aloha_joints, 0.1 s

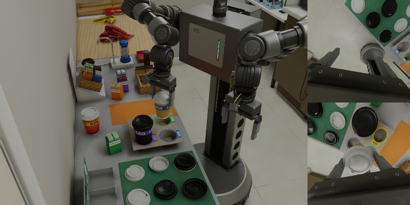R joints 119 -8 -107 92 -68 28 2, 458 52 232, 0 -1 -100, 17 -99 1, 83. L joints -30 132 33 117 -69 29 145, 434 416 283, 0 0 -100, 0 -100 0, 110. Torso joints 714. Base. Camera 1168 841 955, -53 -63 -57, -75 66 -3
[-0.516, 2.299, 0.576, 2.041, -1.200, 0.509, 2.531, 1.00, 2.083, -0.140, -1.870, 1.611, -1.179, 0.496, 0.027, 0.75, 0.714, 0.000, 0.000, 0.000]

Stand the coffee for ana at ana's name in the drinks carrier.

[-0.516, 2.297, 0.576, 2.044, -1.199, 0.507, 2.532, 1.00, 2.017, -0.192, -1.904, 1.620, -1.129, 0.421, 0.088, 0.73, 0.715, 0.000, 0.000, 0.000]
